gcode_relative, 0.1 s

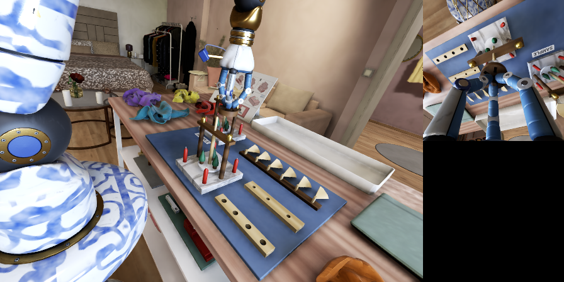R 485 76 256, 0 0 -100, 78 63 0, 7, tips 0 -10 146, 11 6 146, -11 6 146. Base. Camera 129 -324 408, 54 70 -47, 82 -55 14

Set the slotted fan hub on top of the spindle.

G91 G1 X-3.7 Y1.7 Z-0.3 A0.0 B0.0 C0.0 S0.0
